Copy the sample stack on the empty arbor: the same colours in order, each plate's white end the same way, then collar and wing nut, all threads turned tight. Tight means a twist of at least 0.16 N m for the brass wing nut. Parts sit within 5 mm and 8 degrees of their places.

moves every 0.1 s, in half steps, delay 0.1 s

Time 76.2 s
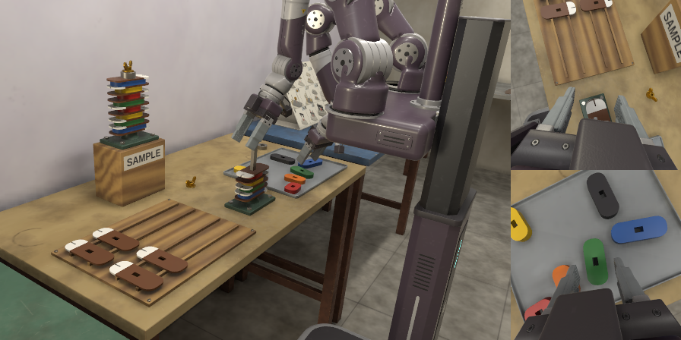C520 R554620622468587538576500565056e550506608 L499586541455585474450500586065e532469547

L455514410499538502500
L457520411499538502500
L457526411499538502500
L459532411499538502500
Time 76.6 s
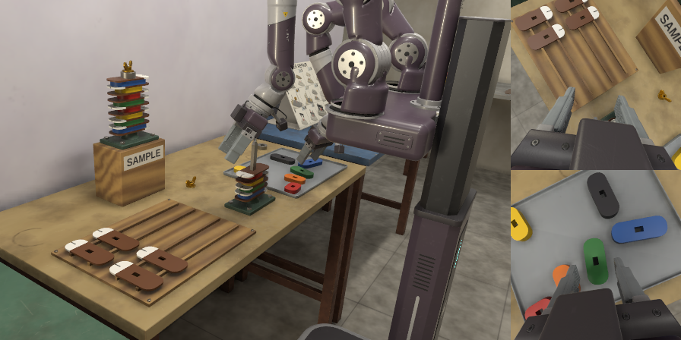C520 R554620622468587538576500565056e550506608 L489590522449585487476500597065e523471528

L459538411500536500500
L459544411500536500500
L459548411499536502500
L461550412499536502500
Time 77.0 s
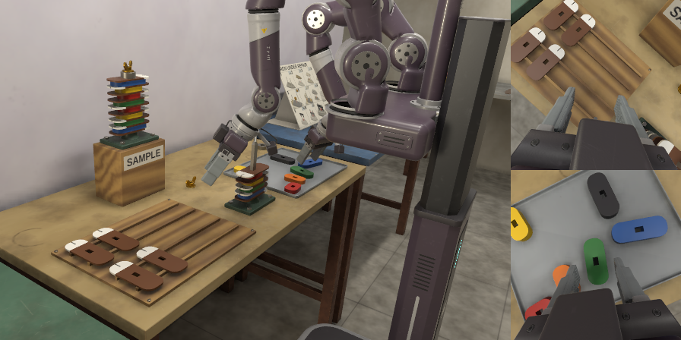C520 R554620622468587538576500565056e550506608 L480598505448585502503499600065e513479503

L463552413497536501500
L463552413497536501500
L462552415500534500500
L464550415500534500500
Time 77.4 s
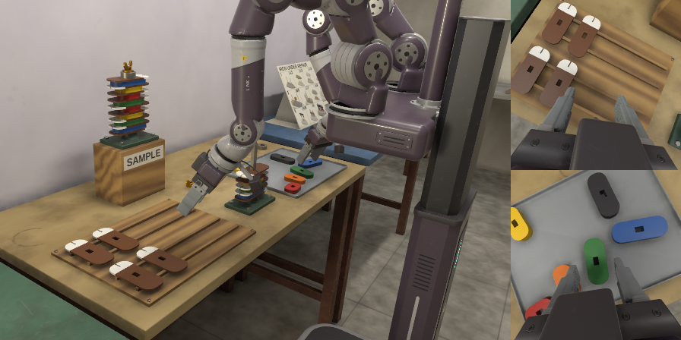C520 R554620622468587538576500565056e550506608 L472609487449585516529500596065e507491480

L468546421497532501500
L476536436497524501500
L484524456498516499500
L493510478
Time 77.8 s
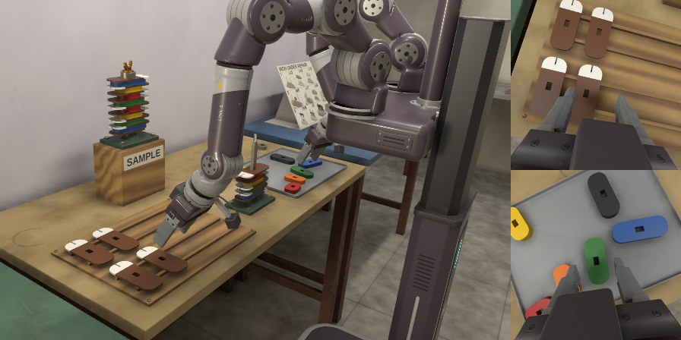C520 R554620621468587538576500565056e550506608 L465619471454585527550499586065e504502464

hold
L502498501499500502500
hold
hold
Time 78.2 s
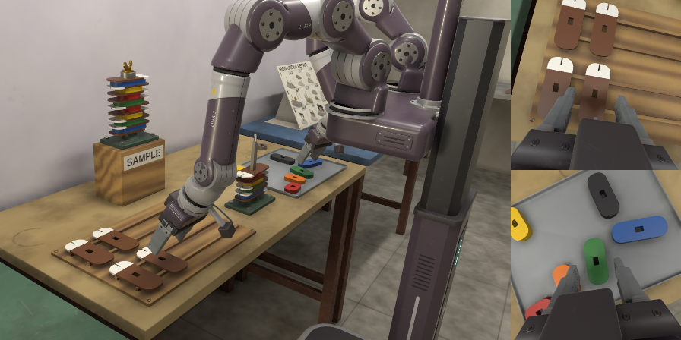C520 R554620622468587538576500565056e550506608 L463621468455585528553500585065e504504462

hold
hold
R503500503
hold
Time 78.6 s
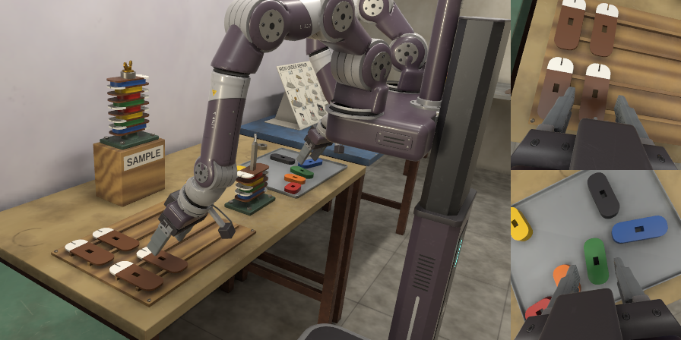C520 R554620622468587538576500565056e550506608 L463621468455585528553500585065e504505462

hold
hold
R502514501
R500530500
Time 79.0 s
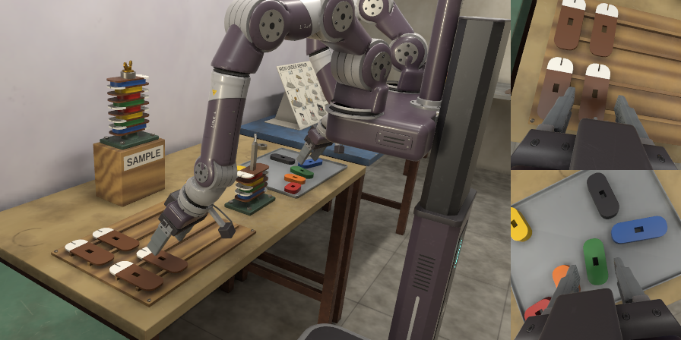C520 R554620622468587538576500565056e550506608 L463621468455585528553500585065e504505462

R500538500
R501538498
R503534499
R503526499
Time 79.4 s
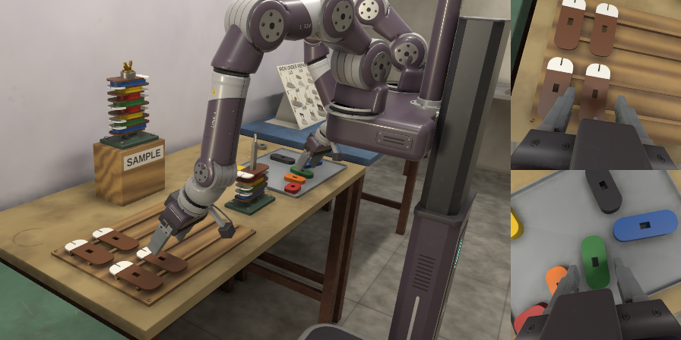C520 R553628622468587538576500565056e549514608 L463621468455585528553500585065e504505462

R503514499
R502504501500502500500
hold
R502498501499500502460
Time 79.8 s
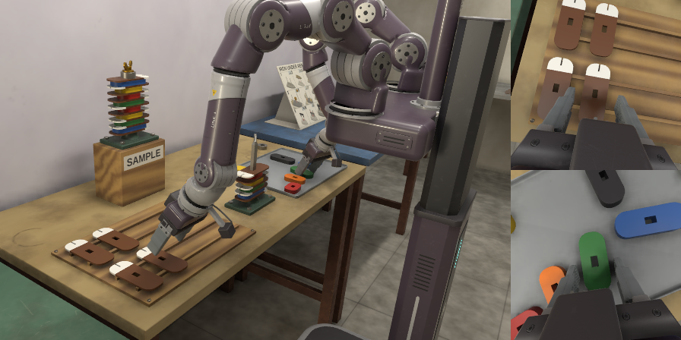C520 R553632622468587538576500565056e549518608 L463621468455585528553500585065e504505462

R504498501499500502460
R504500501500500500460
R502500501500500500490
R503496499500500500490
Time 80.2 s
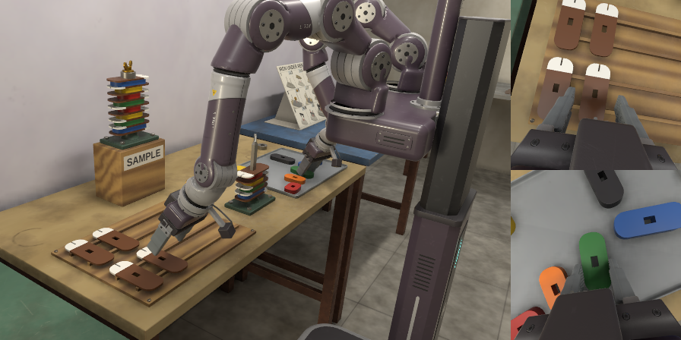C520 R553632622468587538576500565041e549518608 L463621468455585528553500585065e504505462

R501480498500498500490
R499460497500496500500
R491442488500486500500
R483432477500476500500
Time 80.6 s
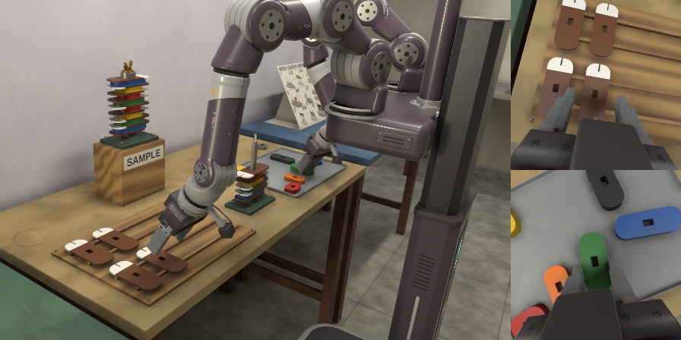C520 R553628621467587537575500566041e549514608 L463621468455585528553500585065e504505462

R475434470500466500500
R471442467499462502500
R470446464499460502500
R471448462500460500500
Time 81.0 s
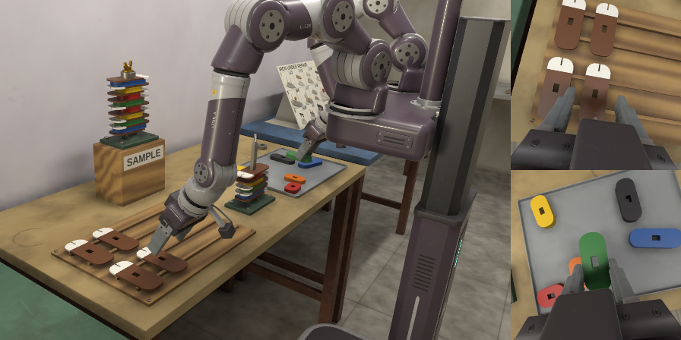C520 R548614615460587530559500580041e551499605 L463621468455585528553500585065e504505462

R471448462500460500500
R473446463497460501500
R473444463497460501500
R472446465499460502500
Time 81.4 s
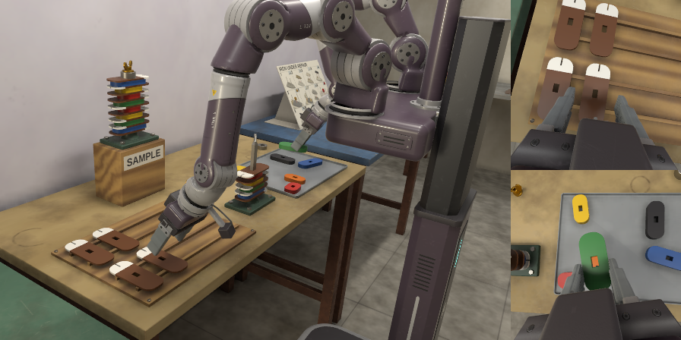C520 R542603607453587517534500594041e555486601 L463621468455585528553500585065e504505462

R473446463500460500500
R473446463498460499500
R473446463498460499500
R473446463499460502500
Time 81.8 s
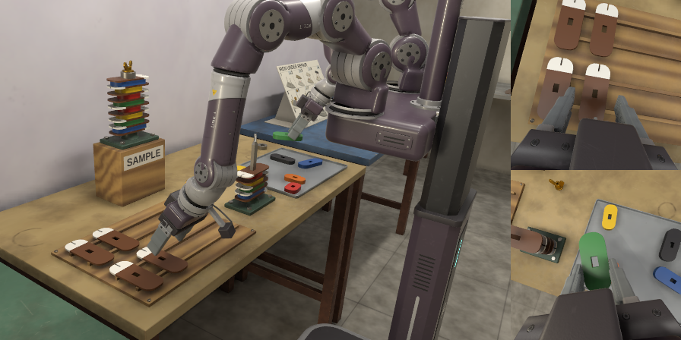C520 R536592599451587504507500600041e562473598 L463621468455585528553500585065e504505462

R473448461499460502500
R473450461498460499500
R473454461498460499500
R472460458500460500500
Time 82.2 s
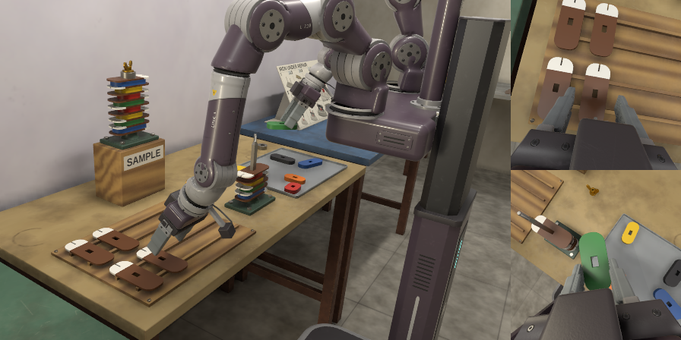C520 R531581591452587490478500598041e569463595 L463621468455585528553500585065e504505462

R469470455499460502500
R468476453497460501500
R467482450497460501500
R465490449498462499500
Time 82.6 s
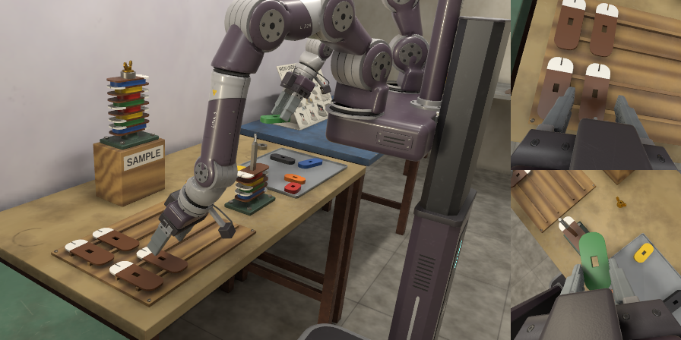C520 R524575582457587476452500587041e570459592 L463621468455585528553500585065e504505462

R464498447498462499500
R462502444499460502500
R464506445499462502500
R465508448497464501500
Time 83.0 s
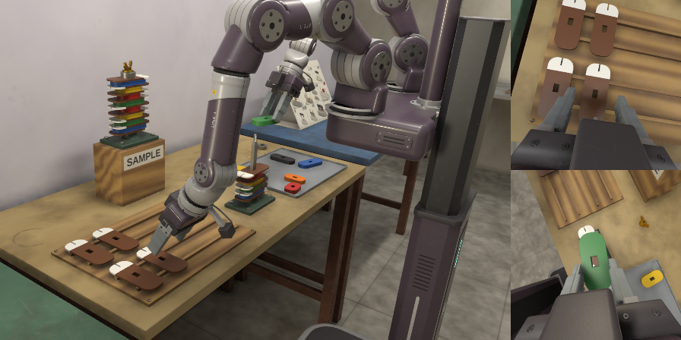C520 R516574570465587465429500570041e564461589 L463621468455585528553500585065e504505462

R472506458497472501500
R480504472499480502500
R493502485499490502500
R499500496
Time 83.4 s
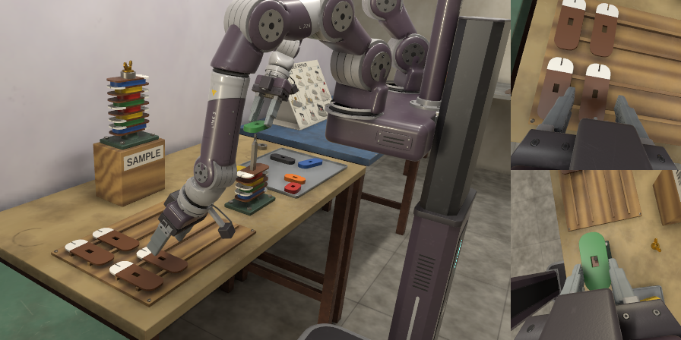C520 R510576561473587458416500554041e558465586 L463621468455585528553500585065e504505462

hold
hold
R504508501 L502502501
R505516504 L502506501
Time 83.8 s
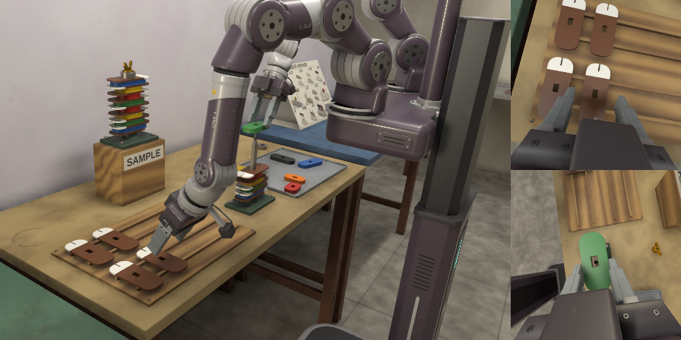C520 R509576561474587458415500553041e557465585 L463621468455585528553500585065e504505462

R505520504 L501510503
R504520501 L501514503
R504522501500500500500 L501518503
R504524501 L501520503
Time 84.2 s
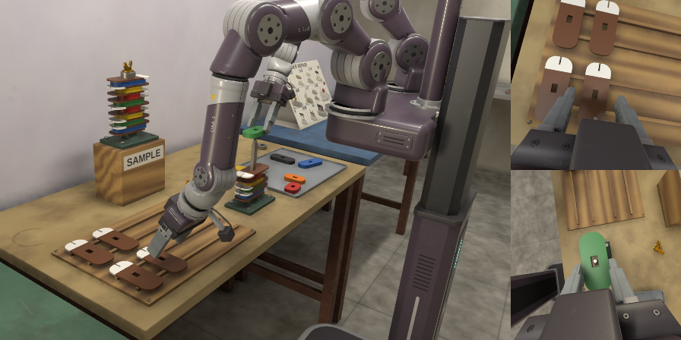C520 R510580561474587458415500553041e555468586 L463623469455585528553500585065e504507462

R502528501 L501518503
R502536501 L502516501
R504550499 L502514501
R504562501 L502512501
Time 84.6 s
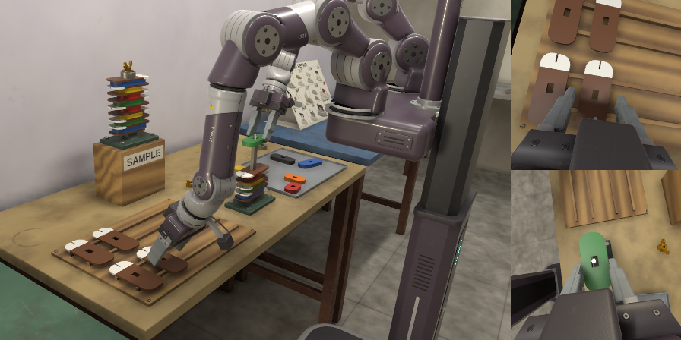C520 R510587561474587457415500553041e551473586 L463628469455585529554500584065e503511462

R504568501 L502510501
R506566502 L503508499
R506550502 L503508499
R506532502 L504506501
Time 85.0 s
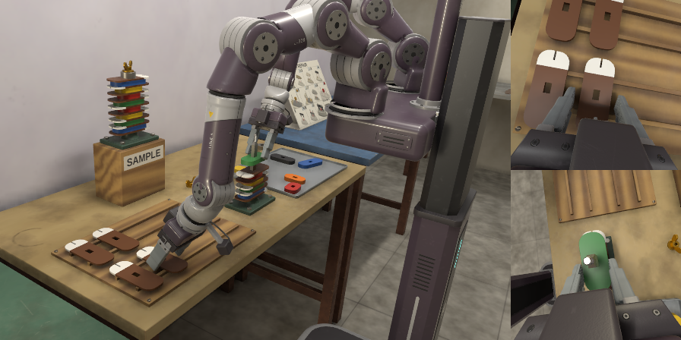C520 R510601561474587457415500553041e544485586 L463631469455585528553500585065e503514462

R506516502
hold
hold
R506498502500500500516 L502498501500500500460
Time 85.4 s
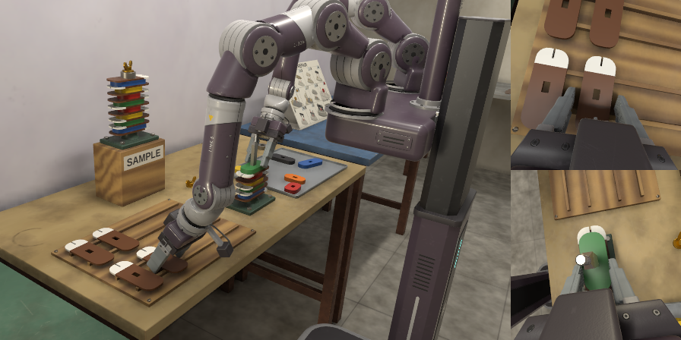C520 R510605561473586457415500553041e542489586 L463632469455585528553500585065e502515462

L502498501500500500460
R504498501 L502498501500500500460
L502496501500500500490
R502496501 L502494501500500500490
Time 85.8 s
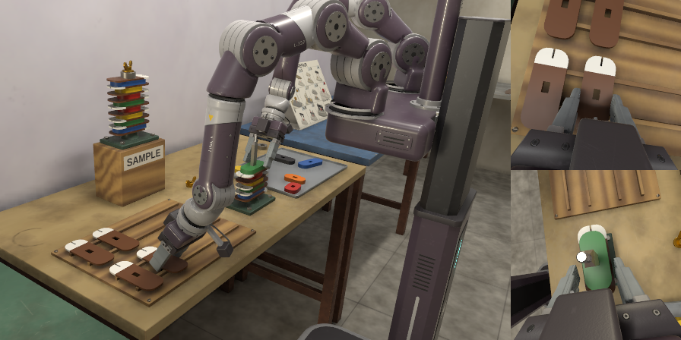C520 R510606561473586457415500553057e542489586 L463632469455585528553500585049e502515462

R507484509 L504478501500500500490
R516472521 L506460506500504500500
R535472538500498500497 L515438524500514500500
R554484553500496500500 L523426544500524500500
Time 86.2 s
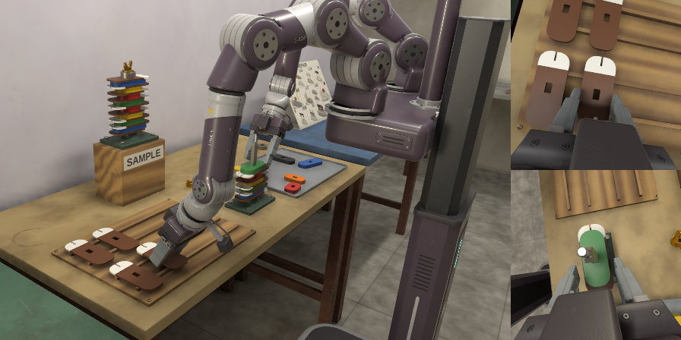C520 R511603563473587458415500553057e544486588 L463628469456585529554500584049e503511462

R566512559500494500500 L529426561500532500500
R571540557500494500500 L533432569502538501500
R572556553501494498500 L536434572502540501500
R572556553501494498500 L536436572503540499500
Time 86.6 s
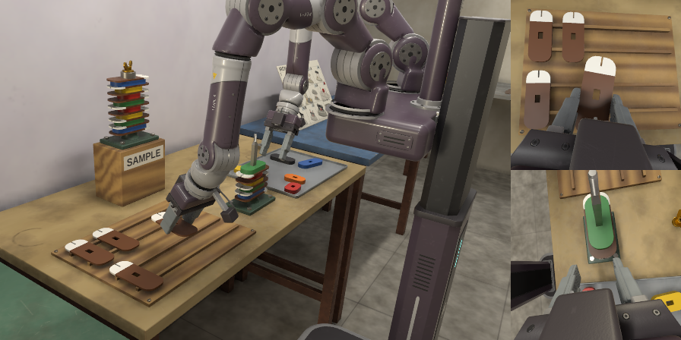C520 R523605575475586457413500550054e546487599 L468613480462585536570501571049e504496467

R572554553500494500500 L539436571503540499500
R568548549500494500500 L539434571503540499500
R554538538 L539434571502540501500
R535526527502498501500 L539436571503540499500
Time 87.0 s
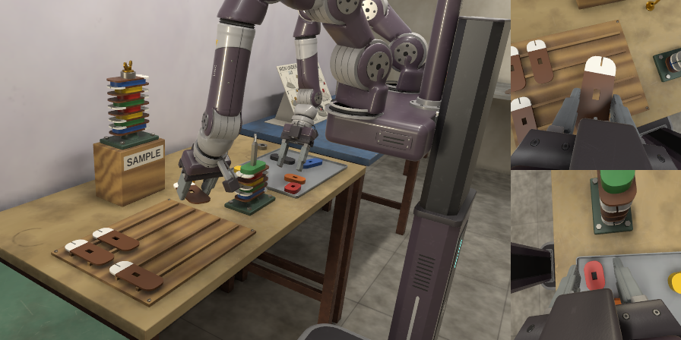C520 R538617585477586455411500546054e547498614 L475600494474585546587500549049e506483476

R519514513 L537436570503540499500
L539438571501540498500
L541446572501540498500
L542452574503540499500
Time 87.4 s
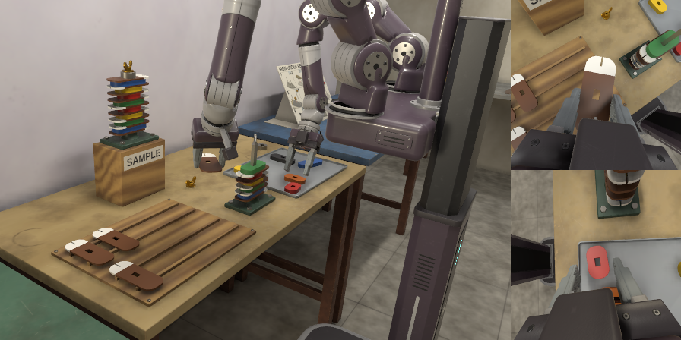C520 R542620589477587455411500545054e549502619 L483587509488585551597500523049e510471486

L543458577503538499500
L544466579502538501500
L544476579502540501500
L545482582503540499500
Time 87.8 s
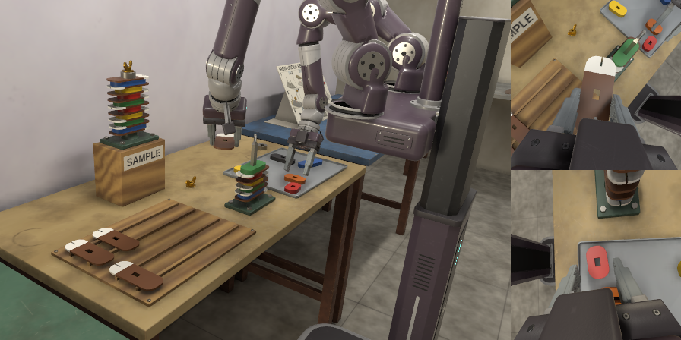C520 R542620589477587456411500545054e549502618 L491578524502585552600500496049e514464497

R502498501 L547490584501540498500
L549498585502538501500
L549504585502538501500
L545508582503536499500
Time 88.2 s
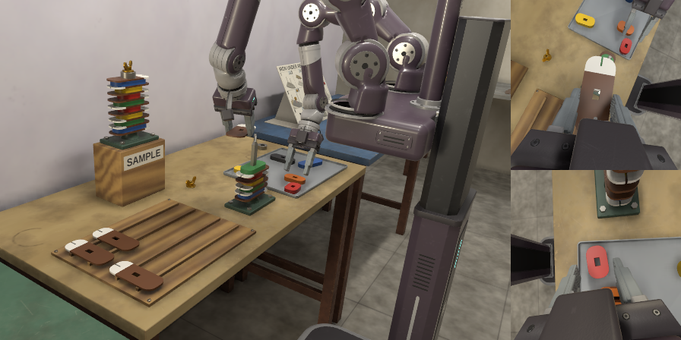C520 R542620589477587456411500545054e549502618 L500577542517585549595500468049e515463510

L536508566503528499500
L526504545503518499500
L514500522502510501500
hold
